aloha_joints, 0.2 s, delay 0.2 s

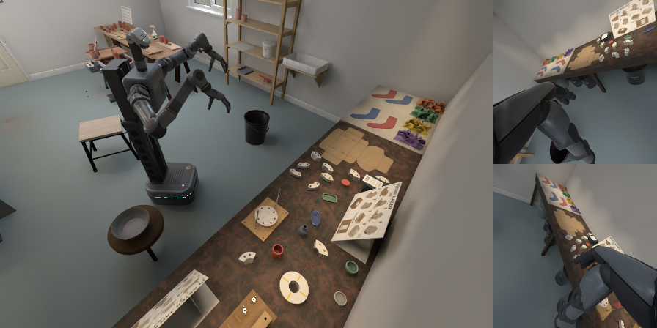R joints 47 67 -18 124 64 -97 51, 559 -235 1186, 0 0 -100, 100 0 0, 96, tips 17 -13 122, 29 106 123, 6 107 125, -18 107 121. L joints 62 78 -25 130 79 -97 61, 511 200 1238, 0 0 -100, -100 0 0, 96, tips 17 13 122, 29 -106 123, 6 -107 125, -18 -107 121. Torso joints 679. Base. Camera 711 -1346 1859, 2 69 -72, 100 1 4
[1.073, 1.362, -0.438, 2.268, 1.373, -1.694, 1.072, 1.00, 0.017, 0.013, 0.122, 0.029, -0.106, 0.123, 0.006, -0.107, 0.125, -0.018, -0.107, 0.121, 0.820, 1.175, -0.319, 2.157, 1.113, -1.696, 0.885, 1.00, 0.017, -0.013, 0.122, 0.029, 0.106, 0.123, 0.006, 0.107, 0.125, -0.018, 0.107, 0.121, 0.679, 0.000, 0.000, 0.000]

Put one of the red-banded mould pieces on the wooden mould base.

[1.073, 1.363, -0.437, 2.270, 1.373, -1.694, 1.073, 1.00, 0.017, 0.013, 0.122, 0.029, -0.106, 0.123, 0.006, -0.107, 0.125, -0.018, -0.107, 0.121, 0.819, 1.176, -0.317, 2.159, 1.114, -1.696, 0.885, 1.00, 0.017, -0.013, 0.122, 0.029, 0.106, 0.124, 0.006, 0.107, 0.125, -0.018, 0.107, 0.121, 0.679, 0.127, -0.012, -0.186]
